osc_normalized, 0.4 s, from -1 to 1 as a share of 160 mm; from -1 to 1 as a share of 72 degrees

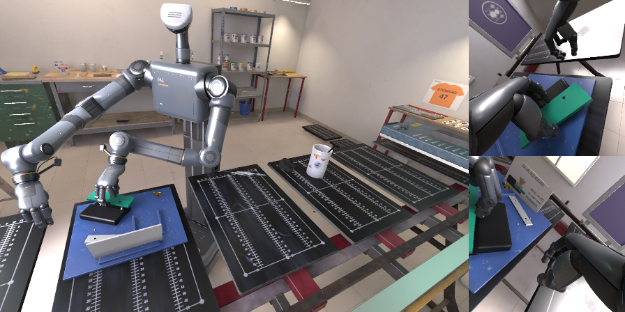R 689 -114 42, 0 -1 -100, 50 86 -1, 22, tips 17 27 124, 25 66 124, 6 66 125, -13 40 67. L 518 -19 52, 0 0 -100, -97 -25 0, 45, tips 16 -14 124, 26 -75 124, 6 -75 125, -13 -42 57. Base. Camera 919 651 648, -80 -33 -50, -42 90 8

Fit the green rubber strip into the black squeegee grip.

[0.000, 0.000, 0.000, 0.000, 0.000, 0.000, 0.53, 0.000, 0.000, 0.000, 0.000, 0.000, 0.000, 0.000, 0.000, 0.000, 0.000, 0.000, 0.000, 0.002, 0.005, -0.065, 0.000, 0.000, 0.000, 0.37, 0.000, 0.000, 0.000, 0.000, 0.000, 0.000, 0.000, 0.000, 0.000, 0.000, 0.000, 0.000, 0.000, 0.000, 0.000]
